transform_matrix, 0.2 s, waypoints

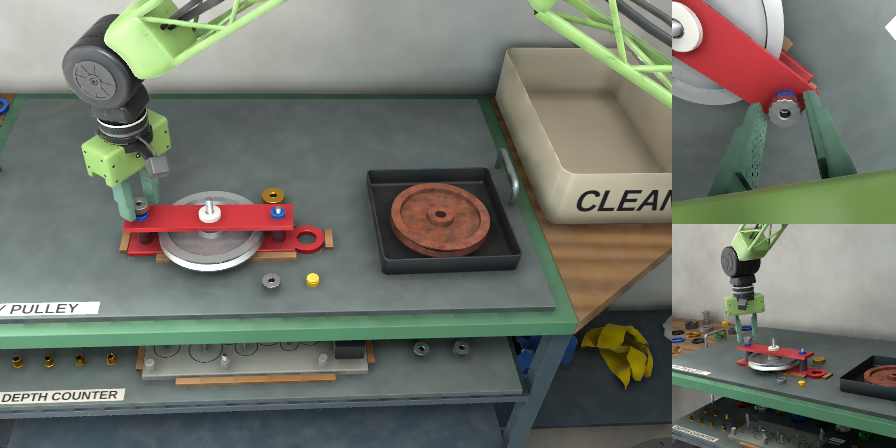R 1057 132 85, 0 0 -100, 25 97 0, 36. Camera 567 758 775, 21 -70 -68, -94 -33 4
matrix: -0.969 0.248 0.003 1.057 0.248 0.969 0.000 0.132 -0.003 0.001 -1.000 0.085; gripper: 0.036

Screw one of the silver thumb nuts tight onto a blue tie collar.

matrix: -0.988 0.156 0.003 1.058 0.156 0.988 0.000 0.132 -0.003 0.001 -1.000 0.085
